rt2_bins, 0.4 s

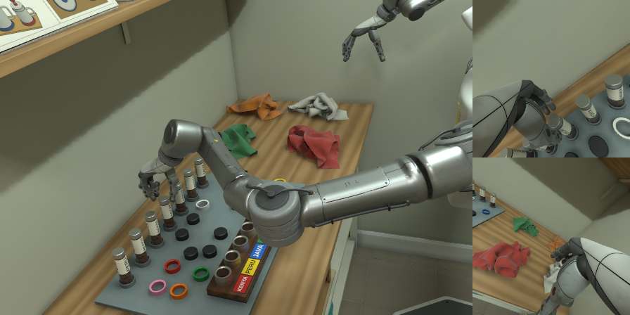R 471 -400 1102, 0 0 -100, 100 0 0, 104, tips 9 -10 133, 25 112 135, 7 113 135, -11 113 131. L 823 328 925, 0 0 -100, -99 -14 0, 41, tips 14 -22 134, 25 -80 135, 6 -79 136, -10 -44 71. Base. Camera 64 1085 1602, 48 -73 -49, -86 -49 -12

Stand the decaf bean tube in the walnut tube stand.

0 128 128 128 128 128 128 0 128 128 128 128 128 128 128 128 128 128 128 128 129 129 115 128 128 128 200 129 123 128 128 133 128 128 134 128 128 128 128 128 128 128
